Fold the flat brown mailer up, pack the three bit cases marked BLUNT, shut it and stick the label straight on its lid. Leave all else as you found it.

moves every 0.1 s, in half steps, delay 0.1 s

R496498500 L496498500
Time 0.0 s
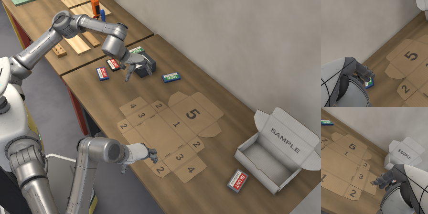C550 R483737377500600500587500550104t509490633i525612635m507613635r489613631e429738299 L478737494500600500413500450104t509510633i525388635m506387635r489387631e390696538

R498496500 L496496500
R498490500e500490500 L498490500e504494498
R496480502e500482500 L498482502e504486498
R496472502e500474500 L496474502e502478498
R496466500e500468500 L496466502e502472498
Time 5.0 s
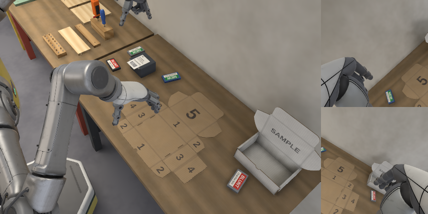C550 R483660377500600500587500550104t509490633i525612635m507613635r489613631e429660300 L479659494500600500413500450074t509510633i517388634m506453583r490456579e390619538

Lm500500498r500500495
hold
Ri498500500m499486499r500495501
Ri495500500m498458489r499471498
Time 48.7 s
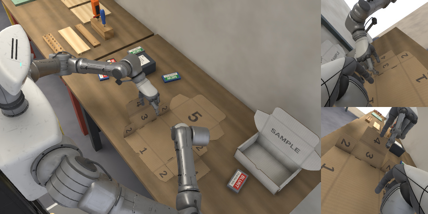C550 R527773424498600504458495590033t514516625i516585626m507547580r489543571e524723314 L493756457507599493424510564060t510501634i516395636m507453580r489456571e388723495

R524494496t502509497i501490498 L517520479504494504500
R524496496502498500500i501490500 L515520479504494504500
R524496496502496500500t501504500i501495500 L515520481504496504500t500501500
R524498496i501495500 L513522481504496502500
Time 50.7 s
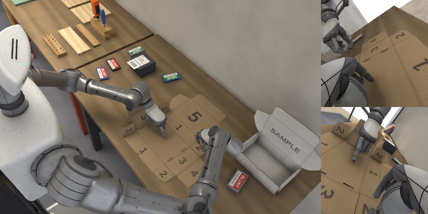C550 R554779423493599512451486586011t517531622i518570624m507547580r489543572e528719322 L501788449501600499420502560065t510504634i516393636m507453580r489456571e395735482

R524508498502498500500 L498516500
R522512499
R514528503
R504540502500500500500 Lt500497501
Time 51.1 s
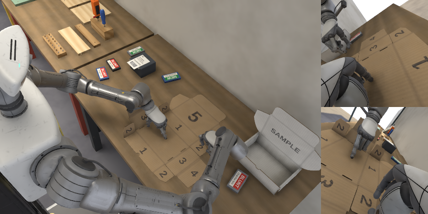C550 R559782422492599514450484585011t517531622i518570624m507547580r489543572e528718326 L501789448501600500420501559067t509506633i516393636m507453580r489456571e396736481

R498528500
R498508500 Lt500496501i500501499
Lt500494501i500504501
Lt500487502i500510502m500500498r500500497
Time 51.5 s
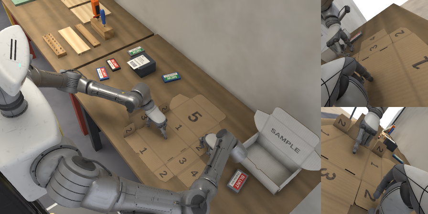C550 R559787422492599514450484585011t517531622i518570624m507547580r489543572e527720329 L501789449501600500419500559067t509506634i516393635m507453580r489456571e396736481

L494514502496500498500t501482502i501517503m500500496
Lt501483502i501515502r500500497
R498498502 Lt501482502i501515502m500500497r500500497
Lt500483502m500500497r500500497
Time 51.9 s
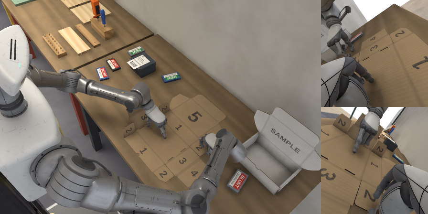C550 R559787422492599514450484585011t517531622i518570624m507547580r489543572e527720329 L501788449501600500419501559063t510505634i516397636m507453576r489456568e396736481

R500498502 Lt500485502i500510502m500500497r500500497
Lt500486501i500508501m500500497r500500497
Lt500487501m500500497r500499497
Lt501483502i501511501m500500497r500499497
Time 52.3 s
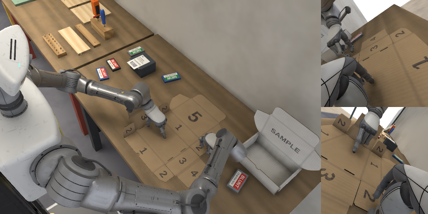C550 R559787423492599514450484585011t517531622i518570624m507547580r489543572e527720330 L501788449501600499419502559063t510505634i516398637m507453572r489456564e396736481

R498508500 Lt501484502i501510501m500500497r500499497
R498522502500498500500 L496518500t500488502i500506501m500499497r500499498
R496526504 Lt500491501i500504500
R493516508 Lt500492501i500502500m500499500r500499500
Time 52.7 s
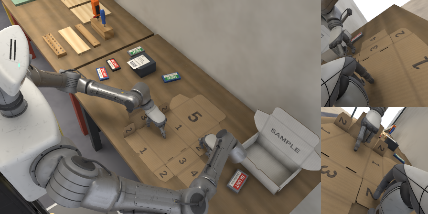C550 R559790423492599514449484585011t517531622i518570624m507547580r489543572e526721331 L501788449502600499419502559063t510505634i516399637m507453569r489455561e396736481

R493506508 Lt500492501i500501500r500500501
R491502507502500500500 Lt500494501m500500503r500500502
R494500506510500507500 Lt500495501i500499500m500500503r500501503
R498496502519500513500 Lt500496501m500501504r500501503
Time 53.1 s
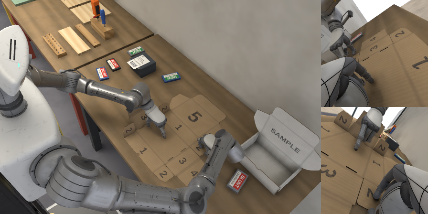C550 R558791424492599515449483585011t517531622i518570624m507547580r489543572e525722333 L501788449502600499419502559064t510505633i516398636m507452570r489454562e396736481

R500494500527500516500 Li500498500m500501504r500501503
R500490498531500518500t500502500 Lt500497501m500501504r500501503
R498484500529500518500 Li500497499m500500503r500501503
R496474504521500513500 Lt500495501i500499500m500500502
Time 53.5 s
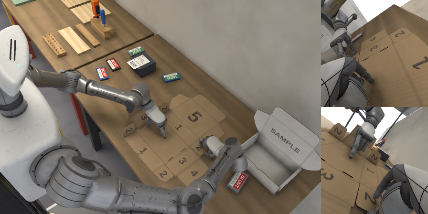C550 R558789424480592533453461579013t516529623i518570624m507547580r489543572e524724333 L501788449502600499419502559064t509506634i516398637m507453575r489456566e396736481

R491468507512500507500t501504500 Lt501490501i501504500m500499500r500499500
R489464511t501506499e507494488 Lt501489502i501504501m500500497r500499497
R485464515t501507499e509492489 Lt501489502
R483466519t502508498 Lt500491502i500503501m500500497r500500497
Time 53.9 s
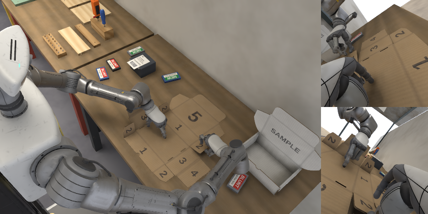C550 R557783425477589540455454576015t516527623i518570624m507547580r489543572e524724331 L501788449502600499419502559064t509506633i516398636m507453574r489455566e396736481

R489482511496500498500t502509498 Lt500493501i500501500m500499497r500499498
R504504494488500493500t502509499 Lt501490501i501504500
R513532483483500491500 Lt500486502i501508501r500499499
R515554479481500489500 Lt500486502m500500498r500499498
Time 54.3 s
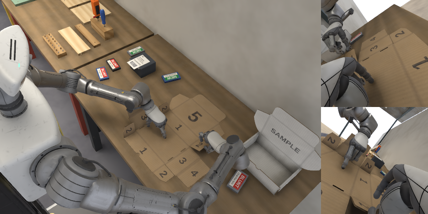C550 R557781425479591535453460578007t517535622i518570624m507547580r489543572e525722329 L501788449501600499419501559064t509505633i516398636m507452571r489454563e396736481

R507554488483500491500t499497500 Lt500490501i500505501
R494530506490500493500t499495501 Lt500492501i500503501
R487500515500500498500 Lt500494501i500501500m500500501r500501501
R491474511514500507500 Lt500495501m500500503r500501502
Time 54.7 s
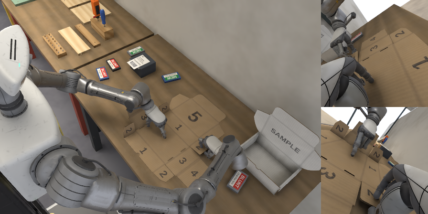C550 R558790424484595526451470582010t517533622i518570624m507547580r489543572e525723332 L501788449501600499419502559064t510505633i516398636m507452569r489454561e396736481

R491458509517500511500 Lt500496501i500499500m500501504r500501503
R487450513512500507500 Lm500501504r500501504
R480450523502500502500t500500499 Lt500496501m500501503r500501504
R472456534496500498500e510486497 Lt500495501i501500500m500500503
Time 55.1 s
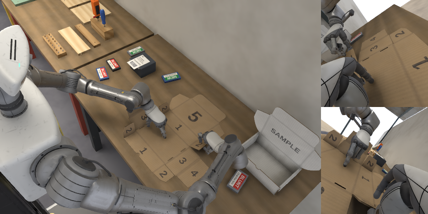C550 R556781427480592534453460579011t516531623i518570624m507547580r489543572e524723330 L501788449502600499419502559064t509506633i516398637m507453574r489455565e396736481

R465468542492500495500 Lt500490501i501504500m500499500r499500500
R463480548488500493500 Lt500488502i501506501m500500497r500500497
R459498551487500491500t500501500 Lt501489502
R459516551487500491500t500501500 Lt500491502i500504501m500500497r500499497
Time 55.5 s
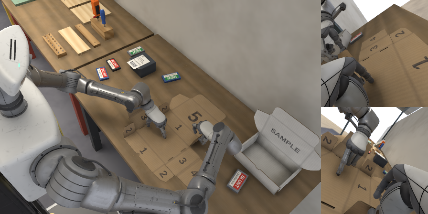C550 R549775436483595528451467581012t516531622i518570624m507547580r489543572e526721330 L501788449502600499419502559064t509505634i516398636m507453573r489456565e396736481

R461526546490500493500 Lt500493501i500502500m500499498r500499498
R465526542t500502500 Lt500489502i500506501m500499498
R470528534 Lt501486501i501509501m500499498r500499498
R474532528 Lt500487501i501508501m500499498
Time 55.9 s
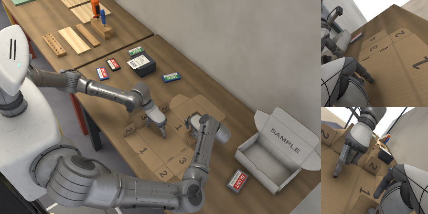C550 R541781445487597522450474583011t517531622i518570624m507547580r489543572e524722338 L501788449501600499419501559064t509505634i516398636m507452570r489455563e396736481

R480534523 Lt500488501i501507501r500499498
R487532515 Lt500490502i500505501m500500499
R496510504496500498500 Lt500492502i500503501
R509472489492500495500 Lt500494501i500502500m500501501r500501502
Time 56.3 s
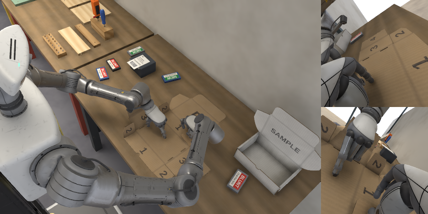C550 R537788450487597522450474583010t517533622i518570624m507547580r489543572e521725344 L501788449501600499419501559064t510505634i516398636m507451569r489453561e396736481

R528450468487500491500 Lt500494501i500501500m500501503r500501503
R548456441481500489500t500499501e539456462 Lt500490501i500505500r500501503
R531470428483500491500 Lt500490501m500500501r500500501e497510490
R483482427t500499500 Lt500492501i501503501m500500499r500500499
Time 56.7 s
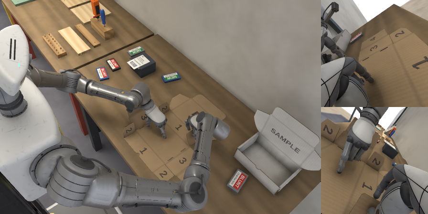C550 R545779440494599511449487585010t517532622i518570624m507547580r489543572e526719338 L501788449501600500419501559064t510505634i516397636m507452571r489455563e396736481

R445494424500500500500 Lt500493501i500502501r500500499
R439498422 Lt500495501i501500500m500500501r500501501
R443502418502500502500 Lt500496501m500500503r500501503
R447506416502500504500 Li500499500m500500504r500501503
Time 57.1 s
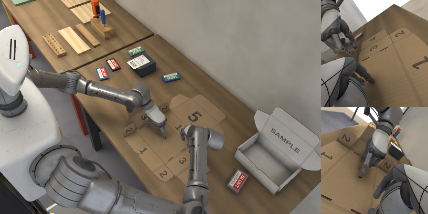C550 R534777424495599511449488585011t517532622i518570624m507547580r489543572e527720319 L501788449501600499419501559064t510505633i516397636m507452571r489455563e396736480

R452510415502500504500 Lt500497501m500500504r500501503
R454510413 Li500498500r500500503
R458510413502500502500 Lm500500503
R458512413 Lt500493501i500502500m500500501r500500501
